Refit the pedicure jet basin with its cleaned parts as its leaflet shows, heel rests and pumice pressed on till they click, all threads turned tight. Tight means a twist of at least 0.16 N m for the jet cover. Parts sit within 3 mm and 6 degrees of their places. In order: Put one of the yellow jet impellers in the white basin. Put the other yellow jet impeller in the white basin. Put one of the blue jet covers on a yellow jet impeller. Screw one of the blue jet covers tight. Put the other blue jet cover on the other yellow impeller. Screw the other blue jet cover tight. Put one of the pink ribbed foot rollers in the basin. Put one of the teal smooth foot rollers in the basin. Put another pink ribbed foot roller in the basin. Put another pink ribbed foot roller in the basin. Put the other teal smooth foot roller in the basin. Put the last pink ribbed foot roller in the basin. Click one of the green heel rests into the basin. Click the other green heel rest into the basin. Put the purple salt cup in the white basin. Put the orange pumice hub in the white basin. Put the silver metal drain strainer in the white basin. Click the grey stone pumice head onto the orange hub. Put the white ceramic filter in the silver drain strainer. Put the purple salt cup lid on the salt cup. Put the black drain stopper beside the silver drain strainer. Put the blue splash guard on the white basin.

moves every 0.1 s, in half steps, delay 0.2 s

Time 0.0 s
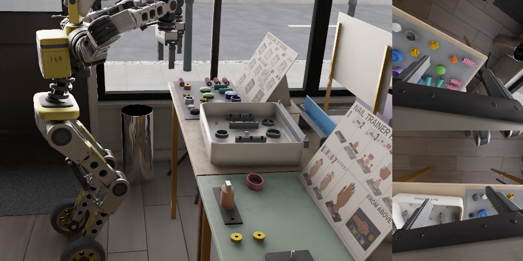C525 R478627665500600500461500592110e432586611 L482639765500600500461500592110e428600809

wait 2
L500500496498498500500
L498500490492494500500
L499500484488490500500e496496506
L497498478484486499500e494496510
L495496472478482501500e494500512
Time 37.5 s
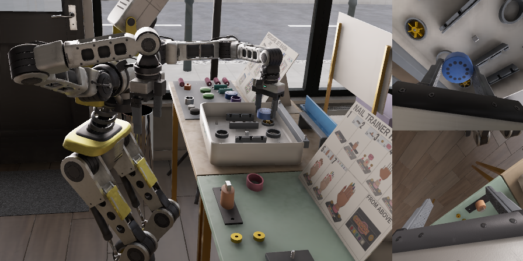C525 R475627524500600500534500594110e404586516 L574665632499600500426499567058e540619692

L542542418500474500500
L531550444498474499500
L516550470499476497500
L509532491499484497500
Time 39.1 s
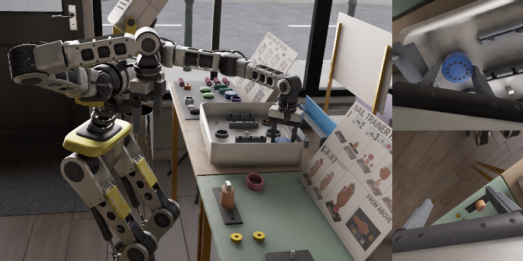C525 R475627524500600500534500594110e404586516 L584680611500600500409500542058e539625667

L502504501500542500500
L502504501500580500500e499498502
L502504501500598500500
L502504501500602500500
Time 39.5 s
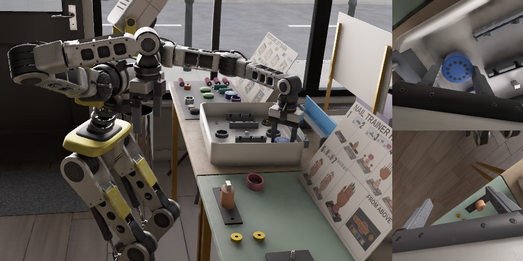C525 R474627524500600500534500594110e404586516 L584680611500600500426500567058e539625667

L502504501500600500500
L502504501500600500500e500496500
L502504501500602500500
L502502501500602500500
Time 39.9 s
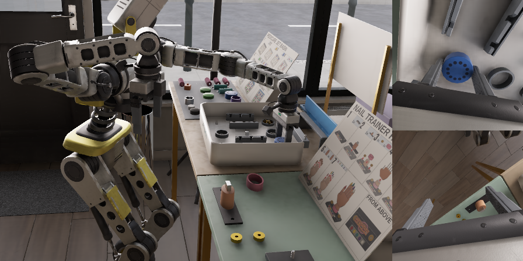C525 R474627524500600500534500594110e404586516 L584681611500600500493500600058e539625667

L503502499500600500500
L503502499500594500500
L503502499500562500500
L503502499500520500510
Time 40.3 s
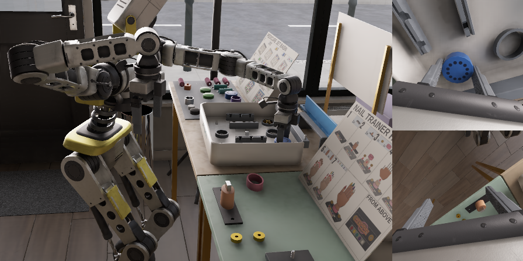C525 R474627524500600500534500594110e404586516 L584681611500600500562500578058e539625667

L503502499498462499506e503492504
L501502498498414499500
L500498500500394500500
L498498499500392500500
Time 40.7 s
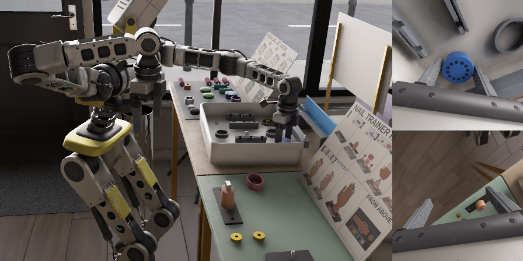C525 R475627524500600500534500594110e404586516 L585681611500600500543500590064e539624667

L498502499500392500500
L500500500500390500500
L500500500500390500500e499494502
L500500500500396500500
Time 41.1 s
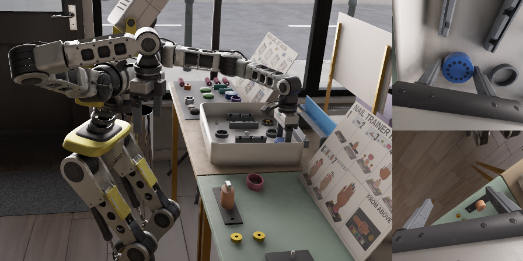C525 R475627524500600500534500594110e404586516 L585681611500600500462500593064e539625667

L502500501500424500500
L500500500500466500492
L500500500500528500500
L500500500500582500500
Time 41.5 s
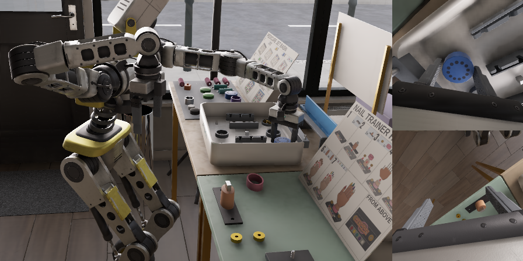C525 R475627524500600500534500594110e404586516 L585681611500600501419500559058e539625667

L500500500500606500496
L500500500500610500500
L500498500500610500500e501496498
L500498500500610500500
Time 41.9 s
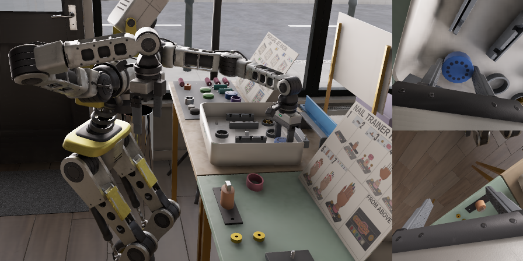C525 R475627524500600500534500594110e404586516 L585681611500600500478500598058e539626667

L500498500500610500500
L500498500500604500500
L500498500500576500500e502490501
L500498500500536500510
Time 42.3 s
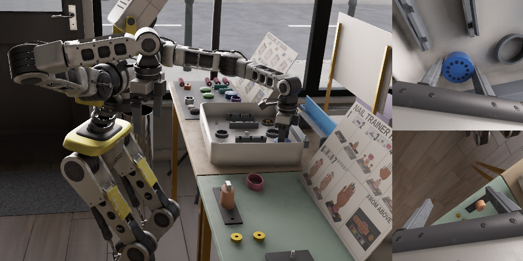C525 R475627524500600500534500594110e404586516 L585681611500600500556500583058e539625667

L500498500500472500505
L500498500500416500500
L500502500500394500500
L500502500500390500500
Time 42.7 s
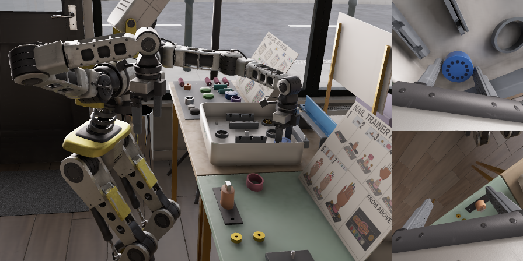C525 R475627524500600500534500594110e404586516 L585681611500600500543500590063e539624667

L500500500499390502500
L500500500499390502500e499498497
L500502500500390500500
L500502500501396498500
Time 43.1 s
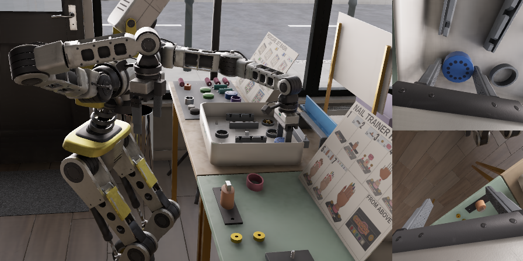C525 R475627524500600500534500594110e404586516 L585681611500600500462500593063e539625667

L499500502500426500500
L500498500500466500492
L500500500500528500500
L500500500500584500500e501492503
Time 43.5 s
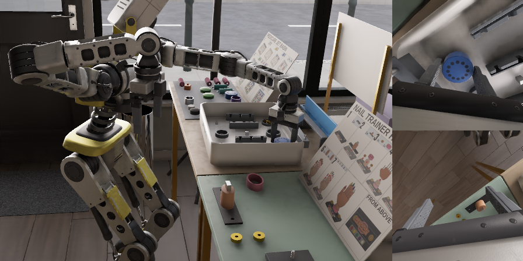C525 R475627524500600500534500594110e404586516 L585681611500600500419500559061e539626667

L500500500500606500500
L500500500500610500500
L500500500500610500496
L500500500500610500500
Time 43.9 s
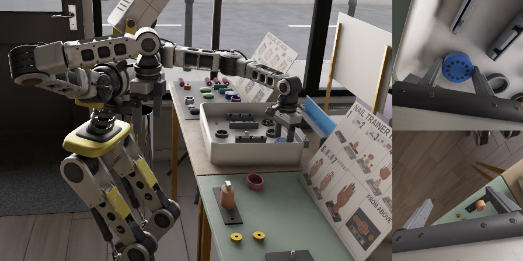C525 R475627524500600500534500594110e404587516 L585681611500600500478500598058e539625667

L500500500500610500500e500494500
L500500500500604500500
L500500500500574500500
L500498500500542500500
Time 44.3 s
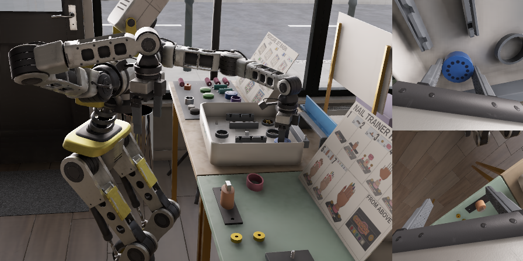C525 R475627524500600500534500594110e404586516 L585681611500600500556500583058e539624667

L500498500500520500500
hold
hold
hold
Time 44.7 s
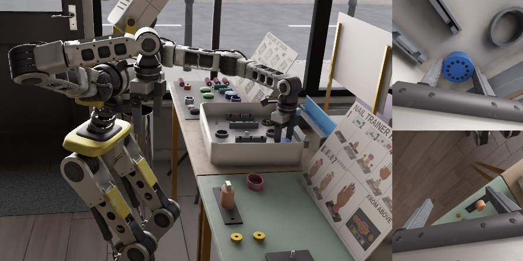C525 R475627524500600500534500594110e404586516 L585681611500600500572500570058e539625667

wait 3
L500496500
hold
hold
L500496500500452500510
L500496500500406500505
L500500500500392500500e499494502
L500502500500392500500
L499500502500390500500
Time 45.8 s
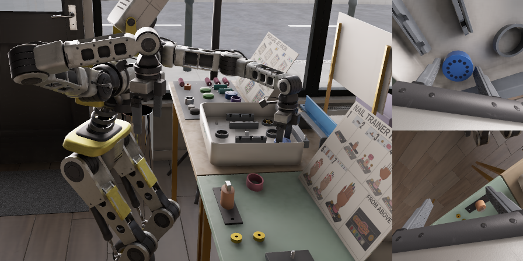C525 R475627524500600500534500594110e404586516 L585680611500600500534500594063e539624667

L497502501500390500500
L500502500500390500500
L501500498500396500500
L500500500500424500500
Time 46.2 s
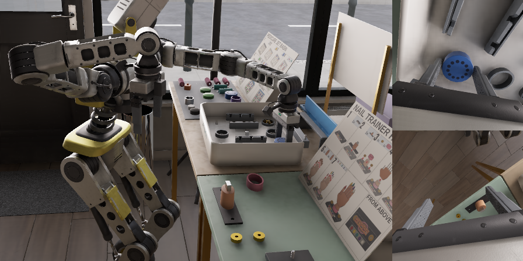C525 R475627524500600500534500594110e404586516 L585681611500600500453500588063e539625667

L500500500498466499492e503492504
L500500500500528500500
L500498500500582500500
L500498500500606500500
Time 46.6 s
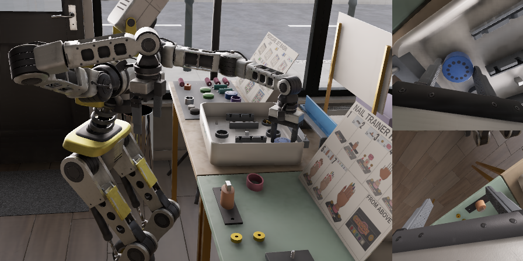C525 R475627524500600500534500594110e404586516 L584681611500600500421500562058e539625667

L500498500500612500496
L500498500500610500500
L500498500500610500500e501496498
L500498500500610500500
